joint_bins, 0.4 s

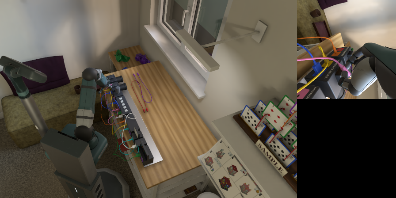R joints -18 46 102 -17 -46, 676 182 913, 44 -31 -84, 61 79 3, 0, tips 17 34 107, 19 54 108, 7 46 62. Torso joints 679. Base. Camera -525 -606 2351, 62 23 -75, 38 -92 4

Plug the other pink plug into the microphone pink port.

127 119 143 151 138 0 128 128 127 128 128 128 128 128 128 128 128 128 128
